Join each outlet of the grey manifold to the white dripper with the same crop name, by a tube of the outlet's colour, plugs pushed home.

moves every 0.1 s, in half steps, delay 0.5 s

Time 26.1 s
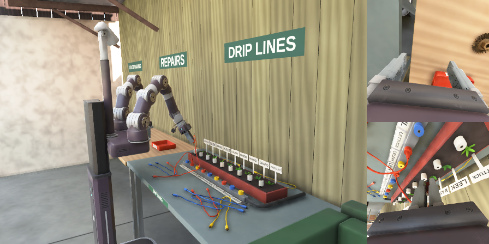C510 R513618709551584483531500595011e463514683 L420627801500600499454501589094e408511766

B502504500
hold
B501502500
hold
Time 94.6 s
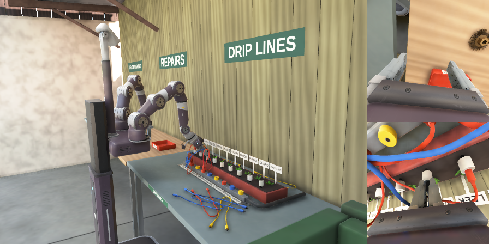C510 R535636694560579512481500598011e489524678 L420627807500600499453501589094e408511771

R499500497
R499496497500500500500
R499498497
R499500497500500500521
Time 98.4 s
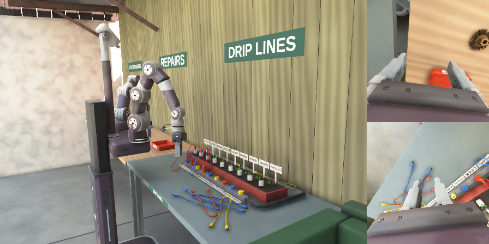C510 R493613607496600502518499598032e462497623 L420627807500600499454501589094e408512770

hold
hold
hold
hold
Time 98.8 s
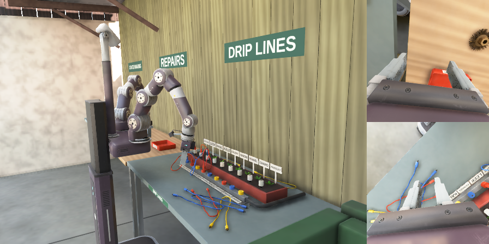C510 R498620600480597510507491599032e476506613 L421627806500600499454501589094e408512770

hold
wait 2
B499497500
B498488500
B497474500
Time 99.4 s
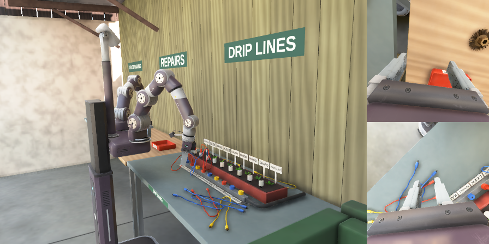C510 R498620600479597510506491599032e477507613 L421627806500600499454501589094e408512770

R502502492 B496462500
B495452500
B494444499
B493440499
B493440500
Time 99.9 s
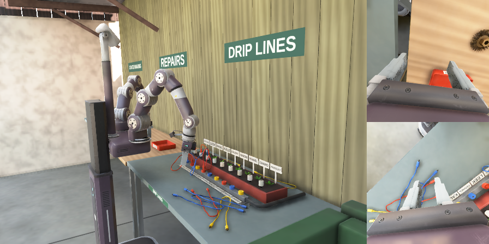C510 R498619598480597510506491599032e477507611 L421628804500600498454501589094e408512768

B493442500
B494447500
B495456500
B496466500
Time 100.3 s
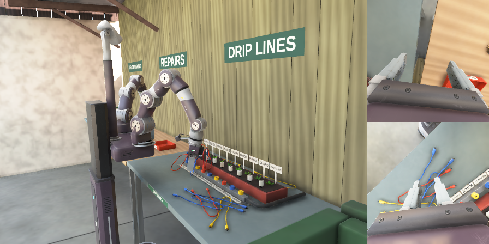C510 R507620575479597510506491599032e485507592 L430627782500600499454501589094e416512749

B497478500
hold
hold
hold
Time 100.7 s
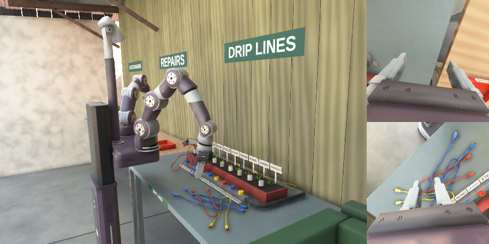C510 R516620551479597511506490599032e494507568 L439627758499600499454500589094e425512725

hold
hold
hold
hold
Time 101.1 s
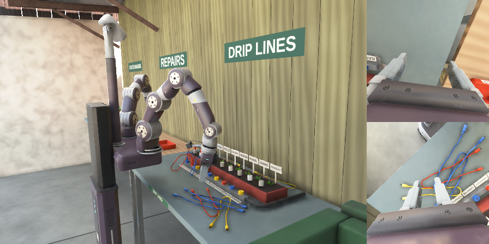C510 R519620544479597511506490599032e497506558 L442627751499600499454500589094e429512716

hold
hold
R494498506502506508500
R488500514503512518500
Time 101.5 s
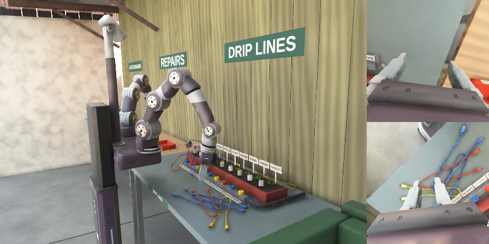C510 R519620545479597510506491599032e497507558 L442627752500600499454501589094e429512716

R474510529504516525500
R462522547506518529500
R450532563506518529500
R440540572507518527500
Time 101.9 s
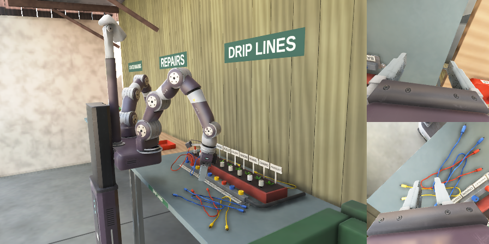C510 R519620545479597511507491599032e497507558 L442627752500600499454501589094e429512716

R437544574507516527500
R439546574507516525515
R440550572505516524500
R440552572505516524500
